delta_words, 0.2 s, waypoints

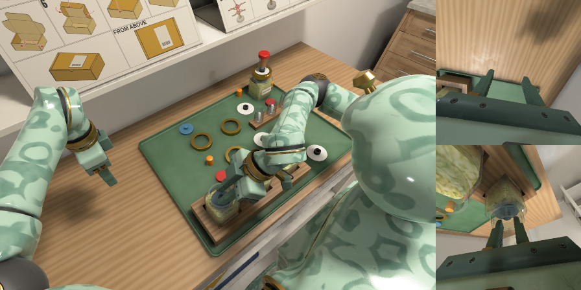R -9 526 254, -58 81 -6, 11 0 -99, 23. L -295 482 300, -1 100 -1, -59 0 81, 60. Base. Camera 662, -3 79 61, 100 4 0

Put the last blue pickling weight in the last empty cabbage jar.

R up 10 away 1 tipaway 0 open 8 L right 0
